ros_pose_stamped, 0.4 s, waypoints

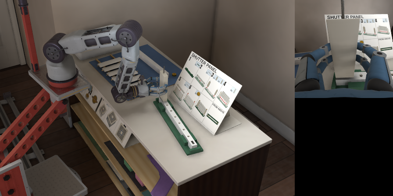R 655 -360 146, 94 -33 0, -33 -94 -1, 55, tips 19 -35 146, 18 36 146, -18 36 146, -18 -35 146. Base. Camera -586 -1760 1404, 51 63 -58, 78 -63 0
pose: {position: {x: 0.6547, y: -0.3596, z: 0.1460}, orientation: {x: 0.697, y: -0.122, z: 0.698, w: 0.114}}
gripper: {position: 0.0552}
thumb: {thumb_x: 0.0187, thumb_y: -0.0353, thumb_z: 0.1459}
index: {index_x: 0.0184, index_y: 0.0359, index_z: 0.1461}
middle: {middle_x: -0.0184, middle_y: 0.0359, middle_z: 0.1462}
ring: {ring_x: -0.0184, ring_y: -0.0353, ring_z: 0.1462}
base: {forward: 0.0000, left: 0.0000, turn_left: 0.000}

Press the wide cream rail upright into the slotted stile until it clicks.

pose: {position: {x: 0.6549, y: -0.3596, z: 0.1273}, orientation: {x: 0.697, y: -0.122, z: 0.698, w: 0.114}}
gripper: {position: 0.0399}
thumb: {thumb_x: 0.0187, thumb_y: -0.0067, thumb_z: 0.1370}
index: {index_x: 0.0184, index_y: -0.0066, index_z: 0.1301}
middle: {middle_x: -0.0184, middle_y: -0.0066, middle_z: 0.1302}
ring: {ring_x: -0.0184, ring_y: 0.0058, ring_z: 0.1312}
base: {forward: 0.0000, left: -0.0001, turn_left: 0.000}
